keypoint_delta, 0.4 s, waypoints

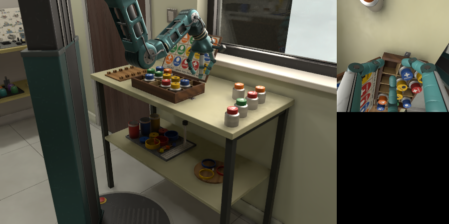R 132 403 1278, -3 100 3, -90 -2 -43, 47, tips 0 -32 152, 28 16 153, -27 16 153. Base. Camera 498, -1 42 91, 100 1 0

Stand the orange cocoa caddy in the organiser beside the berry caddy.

R650514459519498474498501512t500500500i500500500m500500500 B500500500
